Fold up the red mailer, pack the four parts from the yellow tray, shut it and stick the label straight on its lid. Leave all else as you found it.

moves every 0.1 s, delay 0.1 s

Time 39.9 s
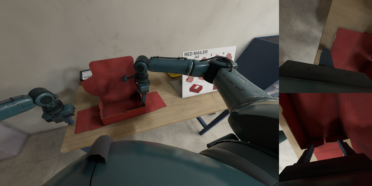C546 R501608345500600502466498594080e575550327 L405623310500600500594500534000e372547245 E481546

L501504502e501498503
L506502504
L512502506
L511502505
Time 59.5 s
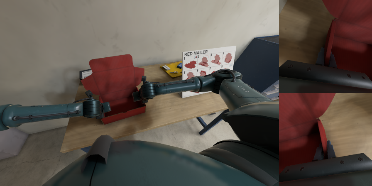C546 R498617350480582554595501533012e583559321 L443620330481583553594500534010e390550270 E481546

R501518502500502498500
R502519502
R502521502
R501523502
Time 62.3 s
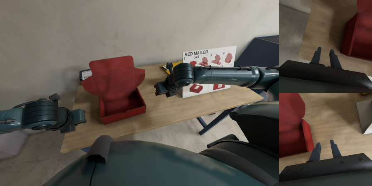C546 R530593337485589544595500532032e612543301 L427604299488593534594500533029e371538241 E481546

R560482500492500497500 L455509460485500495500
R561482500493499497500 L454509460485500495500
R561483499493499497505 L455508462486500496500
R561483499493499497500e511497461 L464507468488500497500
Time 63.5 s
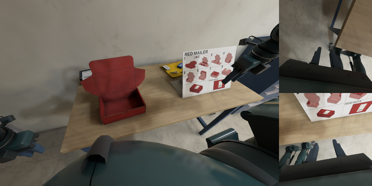C546 R606570336494599515594500535047e630536258 L396610272500600500595500532029e367539203 E481546

R559484494494499497500
R560484493494499497500e499491508 Le500501500
R558485493494500497503e498482509
R547488494495500497500e498482511
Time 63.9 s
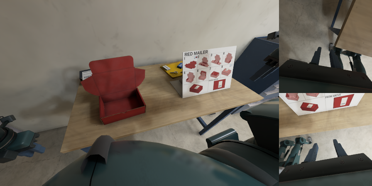C546 R632563333497600506594500535051e629535260 L396610272500600500595500532029e367540204 E481546

R534491497496500498500e497486509
R518496499
hold
R500500501
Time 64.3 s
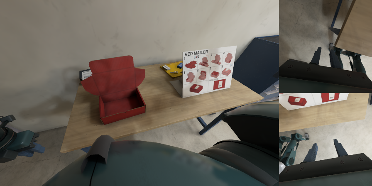C546 R647559332499600500594501535054e628529263 L396610272500600500595500532029e367540203 E481546

hold
E498500
E482500
E453500
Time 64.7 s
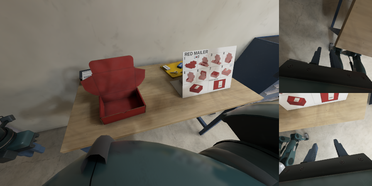C546 R647559332500600500594500535054e628529263 L396610272500600500595500532029e367540203 E481546

E423500
E407500
E412500
E438500
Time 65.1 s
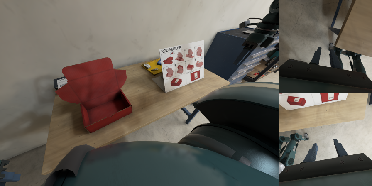C546 R617559366500600500582500558054e616529295 L389610244500600500583500555029e378540171 E466546

hold
hold
hold
hold
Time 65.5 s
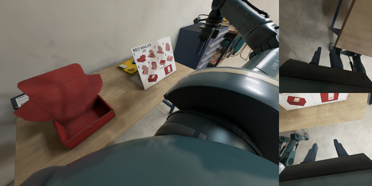C546 R585559387500600500568500574054e599529318 L388610220500600500570500571029e393540146 E454546

hold
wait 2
R500497500e500496500 L500497500e499493502
R500490500e500490500 L500490500e499487502
R500483500e500482500 L499482500e499481501
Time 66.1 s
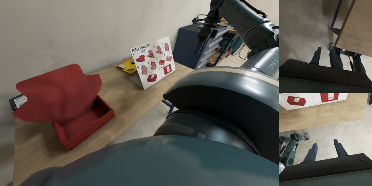C546 R584559388500600500567500574054e599528318 L388610220500600500570500572029e393538146 E454546

R500477500e500478500 L500477500e500479500
R500472500e499477501 L500472500e500477500
R500473500e499478501 L500473500e500477500
R500476500e499478501 L500476500e500478500
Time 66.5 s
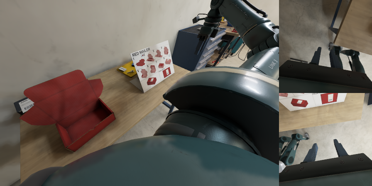C546 R584558388500600500567500574054e599529319 L388609220500600500570500572029e393539146 E454546

R500480500e500480500 L500480500e500480501
R501481500e500480499 L500481500e500480501
R500482500e500481499 L500482500e499481501
R500484500e501483499 L500484500e499483501
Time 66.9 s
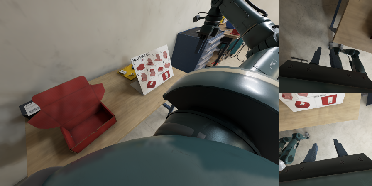C546 R585557388500600500567500574054e598527319 L388608220500600500570500572029e393537146 E454546

R500486500e502481498 L500486500e499482501
R500490500e502483498 L500491499e499484502
L500496500e499493501
hold
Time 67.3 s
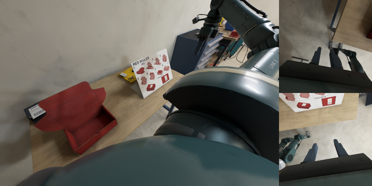C546 R584560388499600500567500574054e599529318 L388611220500600500570500572029e393539146 E454546

hold
hold
hold
B499500501
B498497505
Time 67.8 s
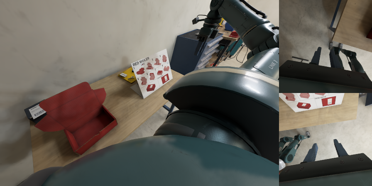C546 R584559388500600500567500574054e599529318 L388610220500600500570500572029e393539146 E454546

B496493511
B494489517
B492486523
B490482528
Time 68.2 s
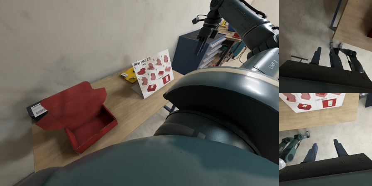C546 R584559388500600500567500574054e599529319 L388610220500600500570500572029e395539145 E454546

B488479534
B487476539
B485473544
B484470548
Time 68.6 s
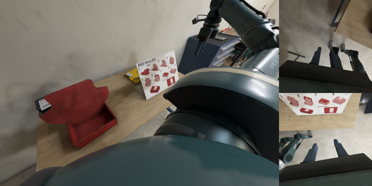C546 R584559388500600500567500574054e599529318 L388610220500600500570500572029e393539146 E454546

B482467552
B481465555
B480463559
L500500500 B480461561
